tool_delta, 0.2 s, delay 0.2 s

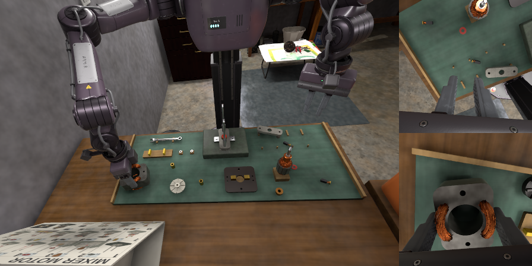R -305 562 343, 0 100 1, -22 -1 98, 72. L 273 394 413, 0 100 0, -85 0 52, 22. Base. Camera 623, -9 74 67, 99 13 0

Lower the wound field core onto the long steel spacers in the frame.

R492501483501500496492 L500500500 B500500500
